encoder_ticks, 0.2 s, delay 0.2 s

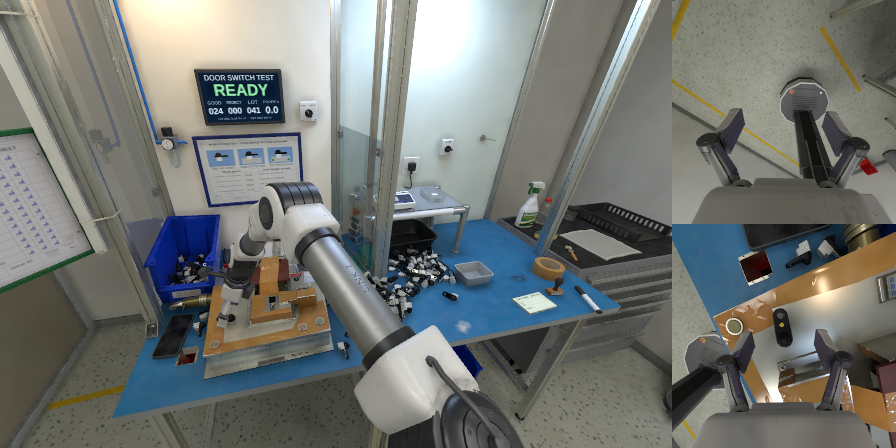R joints 116 24 73 14 -29 -61, 689 -410 131, 30 18 -94, 46 -89 -2, 76. L joints 147 0 97 0 -49 0, 563 247 329, 0 0 -100, 0 -100 0, 96. Torso joints 819. Camera 105 -79 758, 47 -74 -48, -84 -53 0
3362,2317,2876,2203,1719,1350,76,3720,2047,3157,2048,1487,2048,96,819

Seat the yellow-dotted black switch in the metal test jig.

3368,2284,2863,2060,1699,1794,77,3720,2047,3157,2048,1487,2048,96,819
